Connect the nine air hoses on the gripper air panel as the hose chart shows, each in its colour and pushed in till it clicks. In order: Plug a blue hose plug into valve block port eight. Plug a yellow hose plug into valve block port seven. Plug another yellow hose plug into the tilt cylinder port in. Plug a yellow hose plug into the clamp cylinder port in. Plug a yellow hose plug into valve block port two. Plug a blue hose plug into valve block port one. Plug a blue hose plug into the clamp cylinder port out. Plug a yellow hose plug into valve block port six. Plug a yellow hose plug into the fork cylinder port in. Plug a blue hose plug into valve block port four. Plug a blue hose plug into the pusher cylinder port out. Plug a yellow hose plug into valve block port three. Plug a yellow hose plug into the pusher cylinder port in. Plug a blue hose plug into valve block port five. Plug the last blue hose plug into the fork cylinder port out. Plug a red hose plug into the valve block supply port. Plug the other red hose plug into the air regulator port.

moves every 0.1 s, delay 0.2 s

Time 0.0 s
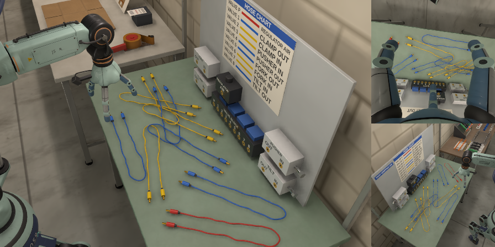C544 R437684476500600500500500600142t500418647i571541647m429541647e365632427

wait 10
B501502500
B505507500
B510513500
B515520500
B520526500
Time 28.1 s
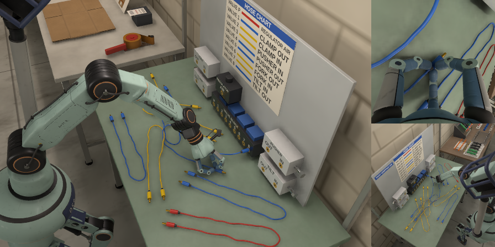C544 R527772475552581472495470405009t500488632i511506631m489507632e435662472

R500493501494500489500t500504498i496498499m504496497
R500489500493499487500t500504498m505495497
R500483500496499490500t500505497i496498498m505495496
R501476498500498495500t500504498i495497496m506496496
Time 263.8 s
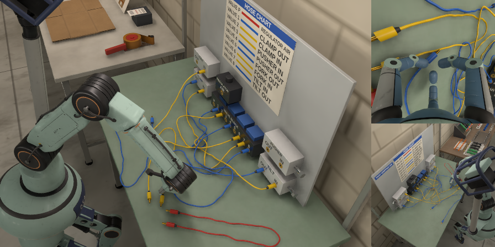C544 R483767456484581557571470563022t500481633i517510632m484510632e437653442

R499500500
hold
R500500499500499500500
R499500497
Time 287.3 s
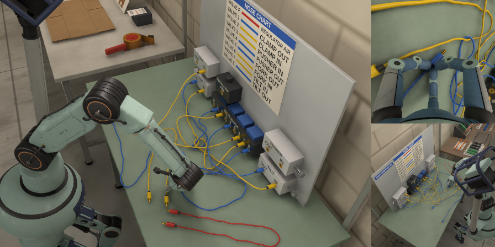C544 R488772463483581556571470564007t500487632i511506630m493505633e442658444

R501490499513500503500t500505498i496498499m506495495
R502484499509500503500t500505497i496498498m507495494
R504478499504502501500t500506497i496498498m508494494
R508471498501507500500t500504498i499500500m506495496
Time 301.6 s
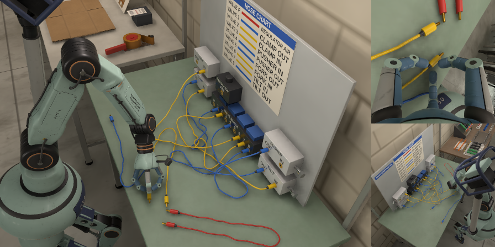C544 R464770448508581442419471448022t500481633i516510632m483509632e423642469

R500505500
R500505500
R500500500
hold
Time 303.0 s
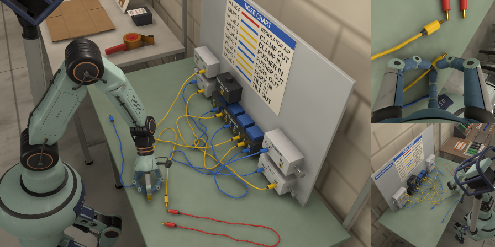C544 R464773447508581442419471449014t500486632i513508632m487508632e425643470

Rt500504500m499500500
Rt500500499i497498498m502498498
Rt500502498i493496497m504497496
hold
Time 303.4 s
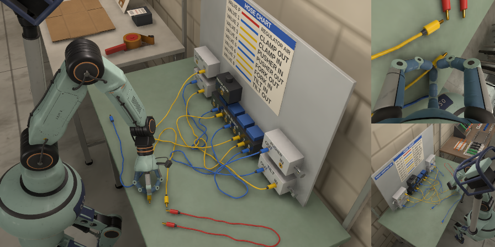C544 R464773448508581442419471449010t500490633i514508633m489507633e425643470

Ri495498498m505497497
R501501500t500502498
Ri498499500
hold
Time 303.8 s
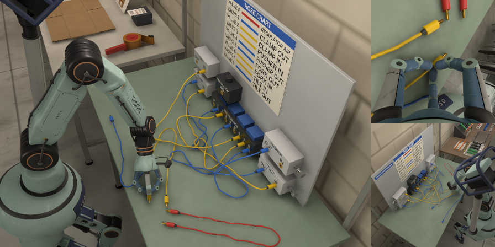C544 R464773447508581442419471449008t500490632i512506631m489506632e425643470

hold
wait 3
R500502500
hold
hold
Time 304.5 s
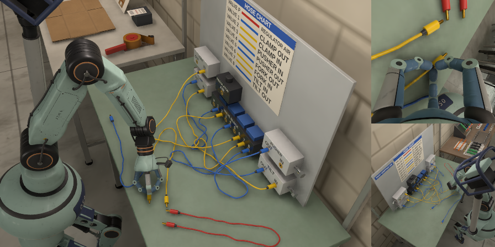C544 R464773447508581442419470449008t500489632i511506631m490506632e425643470

R501501499
R501500499499500500500
R500497500496500499500t500503497i499500501m504496497
R500495501493500499500
R500492501488500499500t500504497i498499500m505496496
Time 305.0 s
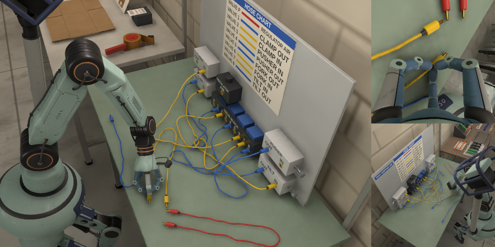C544 R464772447508581441419470449008t500489632i511506631m490506632e425643470

R502490501486500498500i495497497m506496496
R507487504490500498500t500505497i494497496
R512484508496499499500m507496495
R517480515499496500500t500505498
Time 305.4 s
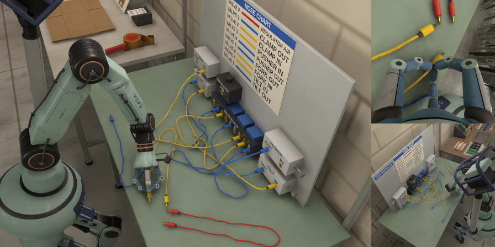C544 R464769447509571430419465454007t500490632i511506632m490506632e427646474

R521479521499491501500t500503499i501500501m503496497
R525479528498484502500i500500501m504495497
R525481533497479501500t500504498i499499500m506495496
R523485535497477501500t500503499i500500501m504496498
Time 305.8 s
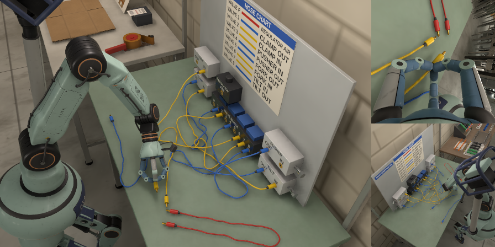C544 R470762452513568428420463452003t500491632i506504629m492507632e424644475

R521489534497476502500t500504498i499499500m505495497
R521492533498474502500t500505497i498499499m506494495
R520494532498474501500t500506496i496498498m507494494
R519495532497474501500t500507496i496497497m508493493
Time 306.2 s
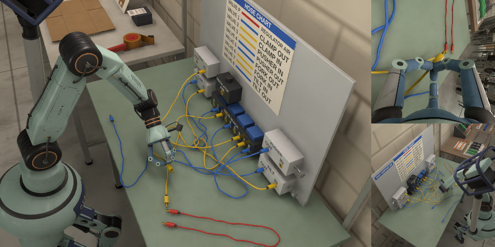C544 R482754468536565433443458429003t500491632i507504630m492507633e420642479

R519496532497474502500t500508495i495497496m509493492
R519498533498474502500i495497496m510492492
R519499533498474501500
R520500532498474501500
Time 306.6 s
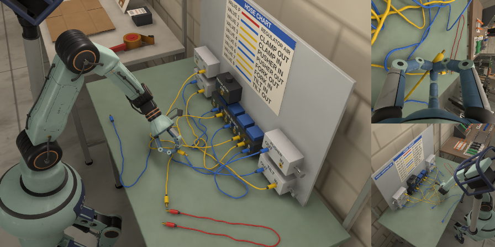C544 R491751483557564448475453415002t500491633i506504629m492507633e418641480

R521502532497474502500
R522503533497474502500
R523505533498474502500
R524507533498475502500
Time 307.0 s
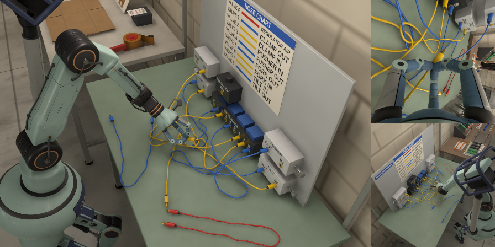C544 R500751498572563471510449414002t500491633i506504629m492507633e418641481

R526509534498476502500
R529512534499478501500
R531515534499480501500
R530516528499487501500
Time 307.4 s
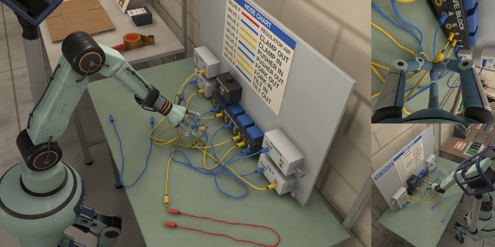C544 R509753512576565492538447424002t500491633i506504629m492507633e423645482

R526516522500493501500
R521514515
R515511509501499500500
R510508505t500507496i496497498m509492493
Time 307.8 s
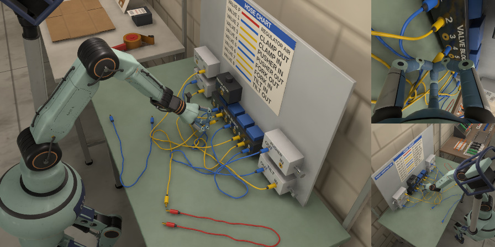C544 R523760527575566509556446437001t500492633i506504629m492507633e432653487

R506505502t500506496i497498498m507493494
R503502500
Ri497498498
hold
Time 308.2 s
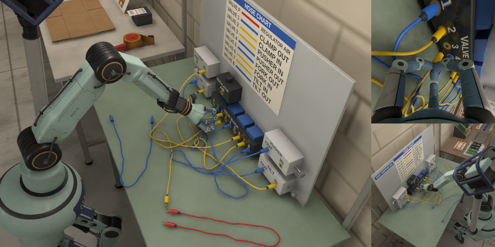C544 R527764530574566510557446438001t500492633i506504630m492507633e435657489

R500500500
hold
R501499502500501499500
R502498504500502499500t500505497i498498499m507494495
R502498506500503499500m506494495
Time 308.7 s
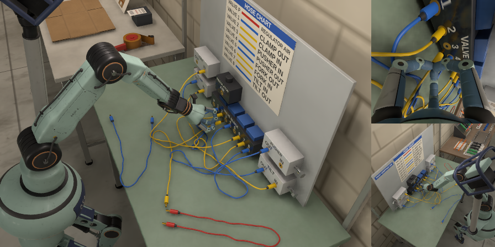C544 R528764530575566510556446437001t500492633i506504630m492507633e435657489

R502498506500503499500
R501498505500503499500
R502499502
R504501499
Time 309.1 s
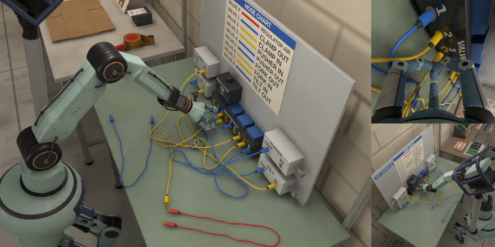C544 R529763532576564507553445435001t500491633i506504630m492507634e435658491

R505502498i498499499
R504503498
R504503498
R504503499
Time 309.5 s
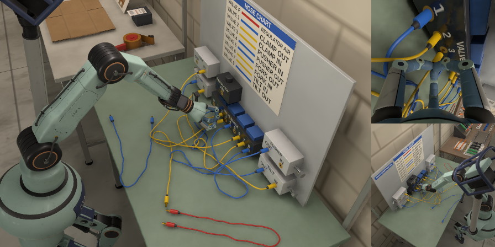C544 R530764532576564507552445435001t500492633i506504630m492507634e436659491

R504502500
R504501501
R504500502t500506496i497498498m507493494
R504499502t500507496i496497498m508493493
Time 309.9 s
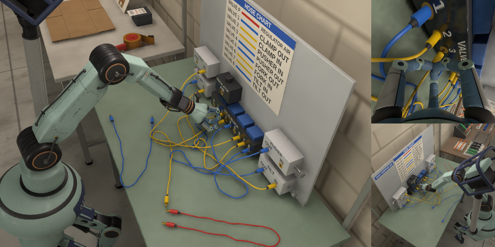C544 R531764531576564507552445434001t500491633i506504630m492507634e437660491

hold
hold
hold
R506499503500500499500t500508495i495497497m510492492
R509499504t500509494i493496495m511491490
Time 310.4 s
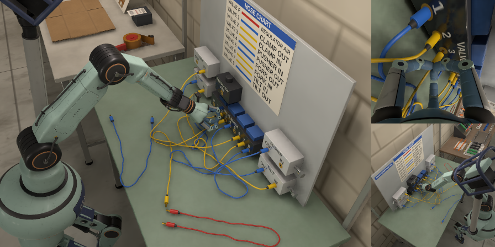C544 R532764532576564507552445435001t500491633i506504630m492507634e437660491

R510499504500500499500m512491490
R510498503t500510493
R511500504
R512500504
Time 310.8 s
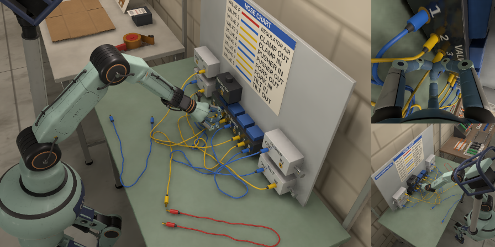C544 R533764532577564507552445435001t500491633i505503630m492506634e438661492

R513500504
R511500503
hold
R511501503
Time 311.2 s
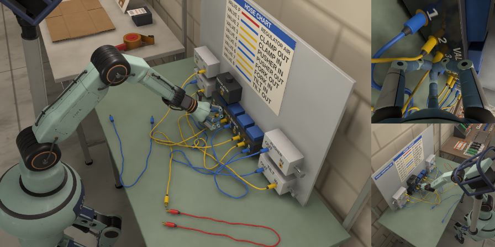C544 R534764533577564507552445435001t500490633i505503629m491506633e438662492

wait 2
R506501501t500509495i496497497m511493492
R502501499t500503497i501501500m505497495
R500501499t500495499i508504503m497501499
R500500499t500493499i509506503m494503499
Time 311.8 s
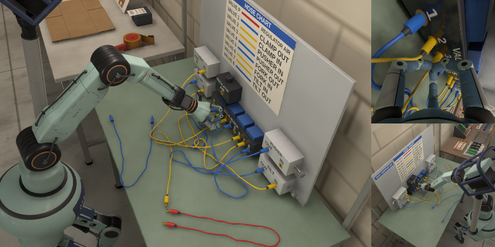C544 R534763533577564507552445435001t500490633i505503629m491506633e438662492

R499498499t500492500i509506503m493503500
R496496498t500494501i505503502
R492490498t500495501
R489484496t500494500i502501500m498501500
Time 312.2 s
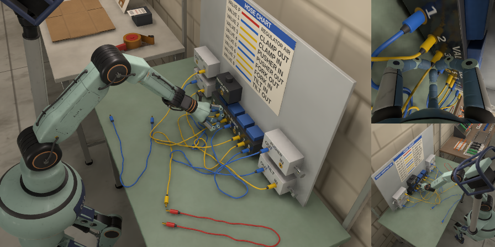C544 R534763533577563507552445435011t500486632i511507631m488507632e438661491

R486477492500501500500t500495500
R482474488501502500500t500499500
R476472480502508500500t500502500
R472473472502514501500t500503500
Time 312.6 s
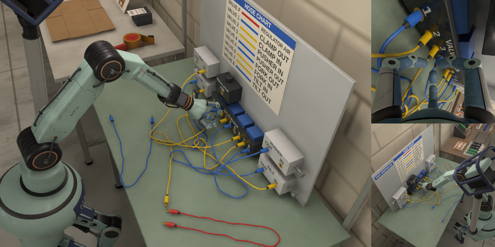C544 R530757530577563507551444435023t500478632i516509633m484509632e433655489

R472478467503519501500
R474484465504523501500
R475489465504525501500
R476493465504526502500
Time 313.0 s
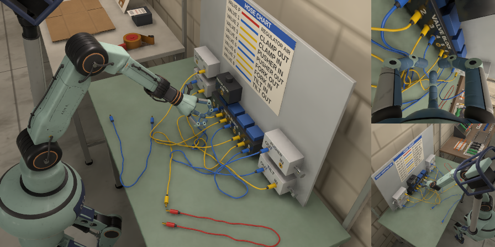C544 R519745519577563496539448424022t500480632i516509632m484510632e422645482

R478496466504526502500
R480498466504527501500
R481500466504527501500
R481502466504527501500
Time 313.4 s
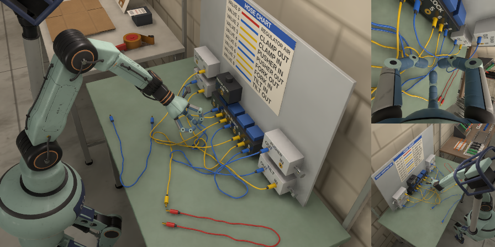C544 R509742505572566476514453413022t500481632i516509632m484510632e417640479

R481503465505527501500
R482505466505527501500
R483507466504527502500
R484508465504527502500
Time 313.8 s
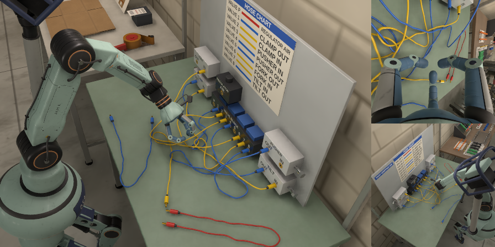C544 R499742488555570454475461411022t500481632i516509632m484510632e416639477

R484510465505526501500
R484511464504526501500
R484513464504525501500
R485516465504524501500
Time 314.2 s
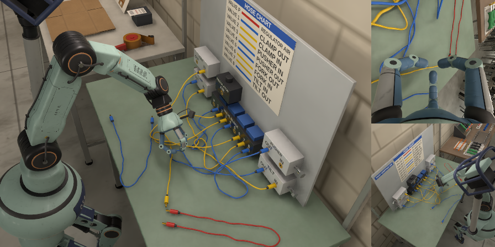C544 R491746472533575442443466425022t500481632i516509632m484510632e418640474

R485520463504523501500
R485523464504521501500
R487525468503515501500
R490526474502510501500
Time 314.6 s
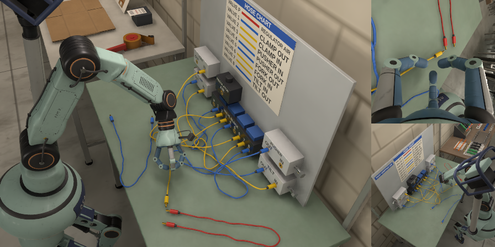C544 R484753456510579439420470448022t500481632i516509632m484510632e422642471

R494522482
R497517489500501500500
R499511495
R500507497
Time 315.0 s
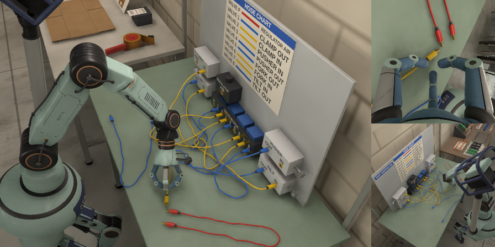C544 R480764445499581441413470461022t500481632i516509632m484510632e428645467

hold
R500501500
hold
hold
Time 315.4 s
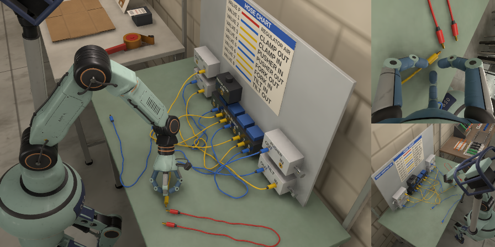C544 R479767443499581441413470461022t500481632i516509632m484510632e430647467

R500500500500501500500
R501500501500503500500
R503501502500505499500
R503503501
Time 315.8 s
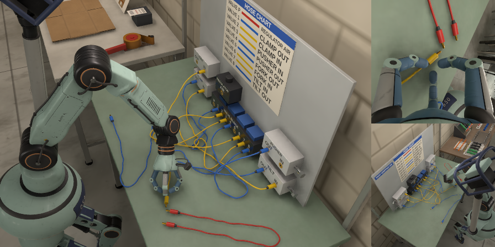C544 R479767443498581441412470462022t500481632i516509632m484510632e430647467

R501504498
R500505497
R499505498
R500505499
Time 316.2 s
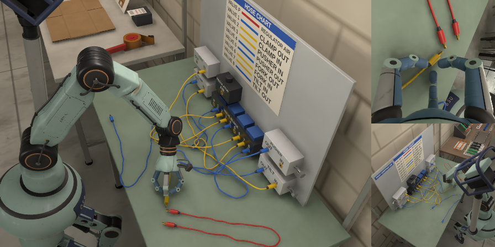C544 R480769443497581441411471465022t500481632i516509632m484510632e432648468

R500506499
R500506499
R500505500
R500505500
